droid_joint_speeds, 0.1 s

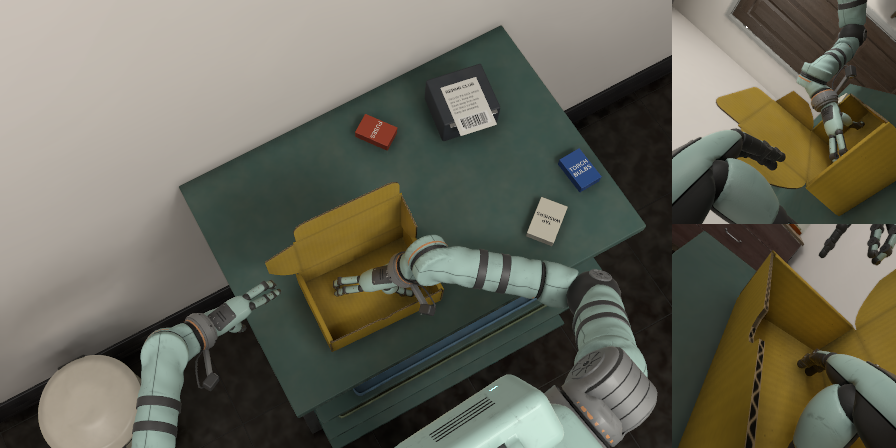R joints 31 37 -37 101 67 -68 10, 466 -111 777, 2 2 -100, 60 80 2, 81, tips 13 -32 88, 18 110 90, 3 112 90. L joints 54 50 -52 81 146 -56 -62, 530 96 905, 7 -49 -87, -10 86 -50, 81, tips 13 10 103, 18 -87 105, 4 -88 105. Torso joints 247. Base. Camera 37 166 2469, 33 -16 -93, -56 -82 -5

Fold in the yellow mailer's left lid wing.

[0.00, 0.00, 0.00, 0.00, 0.00, 0.00, 0.00, 0.00, 0.000, 0.000, 0.000, 0.000, 0.000, 0.000, -0.001, -0.012, 0.000, 0.00, -0.01, 0.00, -0.03, 0.04, -0.04, 0.01, 0.04, 0.001, -0.040, 0.003, -0.002, 0.057, 0.005, 0.000, 0.060, 0.001, 0.000, 0.000, 0.000, 0.00]
